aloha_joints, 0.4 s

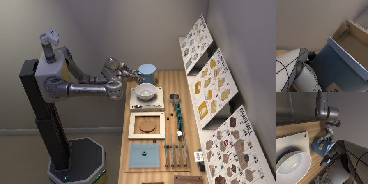R joints 85 35 -83 122 37 -74 -3, 618 55 242, 80 -27 -54, 2 91 -42, 16, tips 15 28 134, 16 74 135, 7 47 81, -11 44 72. L joints 12 19 -13 92 -4 -21 108, 739 260 64, 69 -69 -23, -71 -71 0, 104, tips 9 13 131, 25 -123 128, 7 -122 130, -11 -120 128. Torso joints 773. Base. Camera 520 -1621 1432, 6 78 -63, 99 -12 -6
[0.205, 0.327, -0.225, 1.601, -0.078, -0.363, 1.882, 1.00, 0.009, 0.013, 0.131, 0.025, -0.123, 0.128, 0.007, -0.122, 0.130, -0.011, -0.120, 0.128, 1.481, 0.612, -1.440, 2.131, 0.643, -1.297, -0.052, 0.16, 0.015, 0.028, 0.134, 0.016, 0.074, 0.135, 0.007, 0.047, 0.081, -0.011, 0.044, 0.072, 0.773, 0.000, 0.000, 0.000]

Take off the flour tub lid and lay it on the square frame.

[0.205, 0.328, -0.225, 1.602, -0.078, -0.361, 1.881, 1.00, 0.005, -0.017, 0.133, 0.024, -0.106, 0.132, 0.006, -0.108, 0.133, -0.011, -0.110, 0.131, 1.536, 0.525, -1.580, 2.081, 0.559, -1.271, -0.217, 0.15, 0.015, 0.029, 0.134, 0.016, 0.074, 0.135, 0.007, 0.047, 0.081, -0.011, 0.044, 0.072, 0.772, 0.000, 0.000, 0.000]
